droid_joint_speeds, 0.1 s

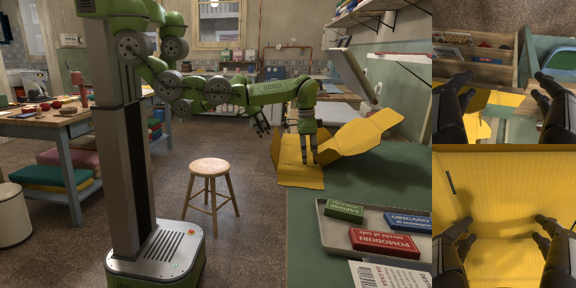R joints -12 42 30 26 33 -108 -42, 696 -73 839, 15 0 -99, 3 100 1, 107, tips 18 -61 146, 18 61 146, -18 60 147, -18 -61 147. L joints 2 -28 55 93 43 -110 -55, 517 182 849, 50 -11 -86, 3 99 -11, 105, tips 19 61 147, 18 -61 147, -18 -61 147, -18 60 147. Torso joints 638. Base. Camera 558 -1094 1218, -20 92 -33, 98 21 0

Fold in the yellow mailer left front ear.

[0.00, 0.00, 0.00, 0.00, 0.00, 0.00, 0.00, 0.27, 0.000, 0.000, 0.000, 0.000, 0.000, 0.000, 0.000, 0.000, 0.000, 0.000, 0.000, 0.000, 0.01, 0.22, 0.07, -0.22, 0.06, -0.11, 0.05, 0.16, 0.000, 0.000, 0.000, 0.000, 0.000, 0.000, 0.000, 0.000, 0.000, 0.000, 0.000, 0.000, 0.000, 0.000, 0.000, 0.00]
